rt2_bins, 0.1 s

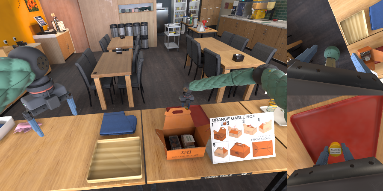R 669 -830 97, 0 0 -100, -78 -63 0, 40. L 799 78 596, 0 0 -100, 0 -100 0, 110. Base. Camera 327 205 930, 51 -66 -55, -81 -58 -6

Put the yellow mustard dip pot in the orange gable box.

0 127 132 146 128 128 128 165 128 128 128 128 128 128 0 128 128 128
